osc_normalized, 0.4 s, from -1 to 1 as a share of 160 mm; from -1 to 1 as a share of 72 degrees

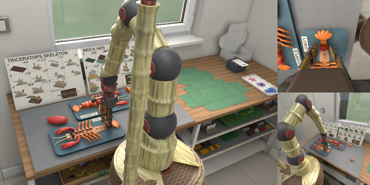R 439 -89 62, 0 0 -100, -97 26 0, 45. Base. Camera -407 604 1000, 56 -61 -56, -69 -72 9

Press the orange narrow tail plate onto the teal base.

[0.019, -0.038, 0.213, 0.000, 0.001, -0.011, 0.32, 0.000, 0.000, 0.000]
